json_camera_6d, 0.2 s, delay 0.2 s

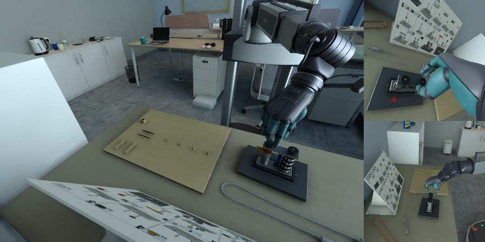R 260 45 440, 5 80 59, -85 35 -40, 32, tips 15 24 122, 23 71 123, 6 71 123, -9 31 79, -18 32 70. Base. Camera 443, -6 -81 -59
{"arm": {"position": [0.260, 0.045, 0.440], "rotation": [0.532, 0.480, -0.698, -0.845, 0.352, -0.402], "gripper": 0.032, "thumb": [0.015, 0.024, 0.122], "index": [0.023, 0.071, 0.123], "middle": [0.006, 0.071, 0.123], "ring": [-0.009, 0.031, 0.079], "little": [-0.018, 0.032, 0.070]}, "base": [0.000, 0.000, 0.000]}

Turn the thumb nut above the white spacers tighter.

{"arm": {"position": [0.273, 0.049, 0.433], "rotation": [0.842, 0.274, -0.464, -0.536, 0.523, -0.663], "gripper": 0.033, "thumb": [0.015, 0.024, 0.122], "index": [0.024, 0.072, 0.123], "middle": [0.006, 0.071, 0.123], "ring": [-0.008, 0.031, 0.078], "little": [-0.018, 0.033, 0.071]}, "base": [0.000, 0.000, 0.000]}
